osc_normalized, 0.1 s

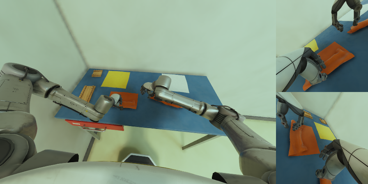R 587 -6 215, 1 0 -100, 67 74 1, 40, tips 14 23 134, 25 79 135, 7 79 136, -11 79 131. L 493 192 186, 5 -1 -100, -100 2 -5, 14, tips 16 -36 134, 25 -66 135, 6 -65 136, -11 -66 131. Base. Head 6 50. Camera 132 9 796, 64 7 -77, 11 -99 0

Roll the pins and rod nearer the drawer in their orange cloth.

[0.000, 0.000, 0.000, 0.000, 0.000, 0.000, 0.23, 0.000, 0.000, 0.000, 0.000, 0.000, 0.000, 0.000, 0.000, 0.000, 0.000, 0.000, 0.000, -0.005, 0.001, -0.028, 0.000, 0.001, 0.011, 0.73, 0.000, 0.000, 0.000, 0.000, 0.000, 0.000, 0.000, 0.000, 0.000, 0.000, 0.000, 0.000, 0.000, 0.000, 0.000, 0.000, 0.000]
